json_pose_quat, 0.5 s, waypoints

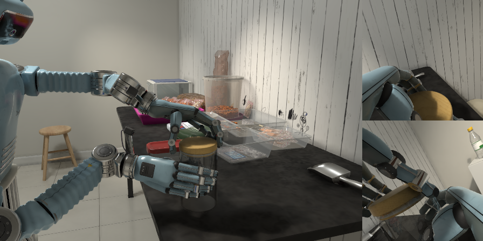R 632 -273 95, 86 38 -34, 44 -89 9, 100, tips 16 33 128, 25 150 126, 6 149 127, -12 146 122, -28 141 106. L 631 -278 173, 3 -49 -87, -99 7 -8, 106, tips 16 -27 127, 25 -149 127, 6 -149 127, -11 -150 122, -28 -151 106. Camera 400 -959 406, 26 94 -23, 96 -27 -1
{"right": {"position": [0.632, -0.273, 0.095], "rotation": [0.092, -0.792, -0.211, -0.565], "gripper": 0.100, "thumb": [0.016, 0.033, 0.128], "index": [0.025, 0.150, 0.126], "middle": [0.006, 0.149, 0.127], "ring": [-0.012, 0.146, 0.122], "little": [-0.028, 0.141, 0.106]}, "left": {"position": [0.631, -0.278, 0.173], "rotation": [0.158, 0.654, -0.712, 0.199], "gripper": 0.106, "thumb": [0.016, -0.027, 0.127], "index": [0.025, -0.149, 0.127], "middle": [0.006, -0.149, 0.127], "ring": [-0.011, -0.150, 0.122], "little": [-0.028, -0.151, 0.106]}}

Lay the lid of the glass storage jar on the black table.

{"right": {"position": [0.632, -0.273, 0.096], "rotation": [0.094, -0.792, -0.209, -0.566], "gripper": 0.085, "thumb": [0.016, 0.046, 0.129], "index": [0.023, 0.130, 0.130], "middle": [0.007, 0.136, 0.128], "ring": [-0.012, 0.142, 0.123], "little": [-0.028, 0.141, 0.107]}, "left": {"position": [0.631, -0.277, 0.173], "gripper": 0.089, "thumb": [0.016, -0.038, 0.130], "index": [0.025, -0.140, 0.128], "middle": [0.006, -0.143, 0.127], "ring": [-0.011, -0.143, 0.122], "little": [-0.028, -0.143, 0.106]}}
